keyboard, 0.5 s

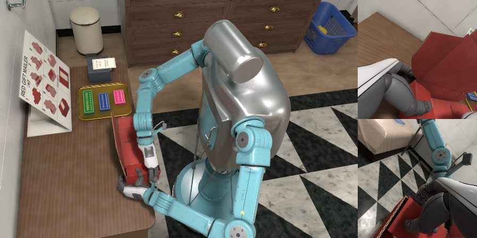R -13 1168 648, 0 100 0, 24 0 -97, 47, tips 15 16 125, 22 78 126, 4 78 125. L -98 1172 627, -21 28 94, 90 -32 30, 49, tips 16 -15 124, 21 -77 125, 4 -82 125. Base. Camera 1234, 7 78 62, 100 -8 0

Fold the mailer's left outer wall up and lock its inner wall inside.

R> a1 f24 w5 L> z7 thumb 0 4 0 index -1 -4 0
